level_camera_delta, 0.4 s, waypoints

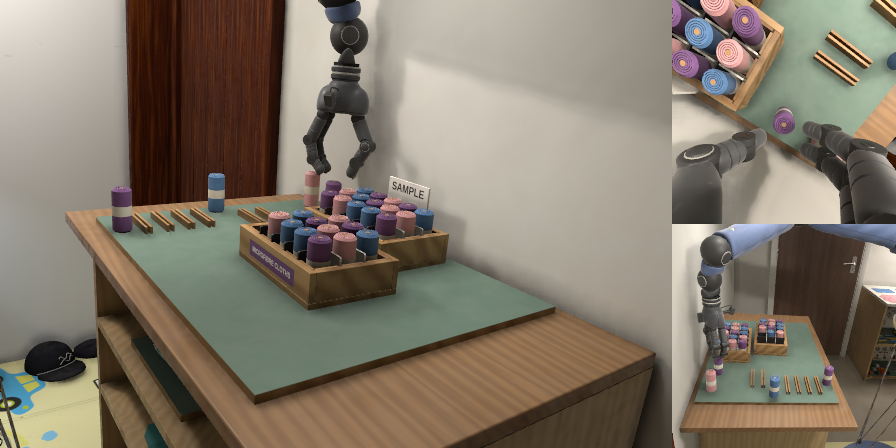R 20 216 1184, -1 100 -2, -90 0 44, 44, tips 0 -34 176, 15 33 178, -15 32 178. Base. Camera 339, 2 28 96, 100 -8 0

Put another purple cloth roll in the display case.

R501506499501499499501t500499500i500501500m500500500 B500500500
